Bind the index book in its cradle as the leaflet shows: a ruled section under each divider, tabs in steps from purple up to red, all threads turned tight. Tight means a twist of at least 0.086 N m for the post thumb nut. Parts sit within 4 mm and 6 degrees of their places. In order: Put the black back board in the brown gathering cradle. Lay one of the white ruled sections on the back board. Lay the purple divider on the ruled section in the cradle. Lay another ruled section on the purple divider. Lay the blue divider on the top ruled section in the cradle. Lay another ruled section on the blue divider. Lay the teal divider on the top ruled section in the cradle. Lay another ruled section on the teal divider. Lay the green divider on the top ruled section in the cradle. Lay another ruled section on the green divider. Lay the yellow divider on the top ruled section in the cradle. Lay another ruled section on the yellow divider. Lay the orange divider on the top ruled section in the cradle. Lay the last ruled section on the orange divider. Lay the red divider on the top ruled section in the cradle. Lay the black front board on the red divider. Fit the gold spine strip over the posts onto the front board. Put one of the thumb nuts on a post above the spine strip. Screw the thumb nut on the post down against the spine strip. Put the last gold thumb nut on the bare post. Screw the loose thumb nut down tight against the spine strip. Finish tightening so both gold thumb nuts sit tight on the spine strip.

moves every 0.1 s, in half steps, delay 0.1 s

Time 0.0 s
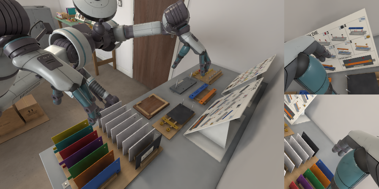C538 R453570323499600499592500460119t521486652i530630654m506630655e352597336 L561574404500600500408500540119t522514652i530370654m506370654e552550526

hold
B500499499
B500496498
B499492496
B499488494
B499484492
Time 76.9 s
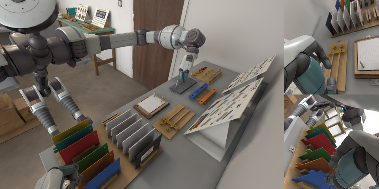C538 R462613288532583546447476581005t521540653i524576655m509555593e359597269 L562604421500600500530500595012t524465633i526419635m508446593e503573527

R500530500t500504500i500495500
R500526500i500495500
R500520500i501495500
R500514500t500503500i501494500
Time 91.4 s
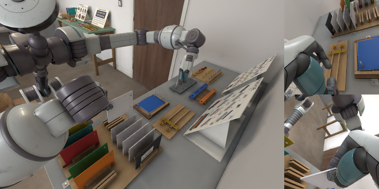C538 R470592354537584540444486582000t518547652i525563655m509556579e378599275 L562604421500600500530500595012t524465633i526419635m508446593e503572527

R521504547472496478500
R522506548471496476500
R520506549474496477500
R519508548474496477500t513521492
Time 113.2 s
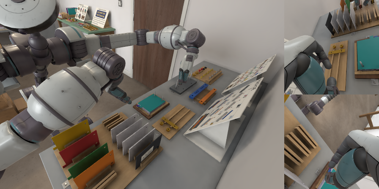C538 R486607377558581511437536569004t522541653i524576655m508554593e400588285 L562604421500600500530500595012t524465633i526419635m508446593e503573527

R486488424531510522500
R485488423529508521500e452522477
R486492424529508521500
R484500428528508519500
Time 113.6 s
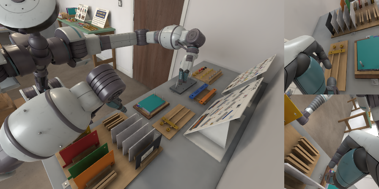C538 R481604359545585528439506579004t522541653i524576655m508554593e386595278 L562604421500600500530500595012t524465633i526419635m508446593e503573527

R483508434527508520500
R482518439525508519500
R483526448522506517500
R485524462516504513500
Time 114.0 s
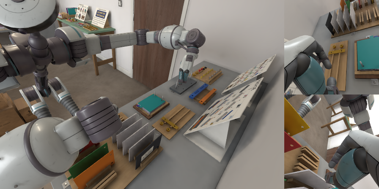C538 R477607346535584542444482581004t522541653i524576655m508554593e377603276 L562604421500600500530500595012t524465633i526419635m508446593e503573527

R491516477511504509500
R495508489505502504500
hold
hold
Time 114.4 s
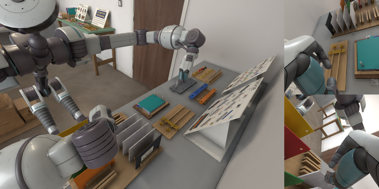C538 R475610343533582547446476581004t522541653i524576655m508554593e375605275 L562604421500600500530500595012t524465633i526419635m508446593e503573527

hold
R501506502
R501512502
R500522500
R500530500t500501500i500498500
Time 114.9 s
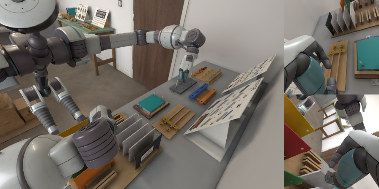C538 R475611343532582546446476581004t522541653i524576655m508554593e375607276 L562604421500600500530500595012t524465633i526419635m508446593e503573527

R498534501t500504500i501495500
R498534501
R500528500t500504500i501494500
R500518500t500504500i500495500
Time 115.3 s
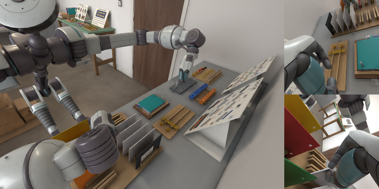C538 R475619343532582546446476581000t522544653i525571655m508554593e373610276 L562604421500600500530500595012t524465633i526419635m508446593e503573527

Rt500504500i500495500
R500502500t499504500i500496500
Rt500503499i501494498
Rt501511496i502487495m500500497
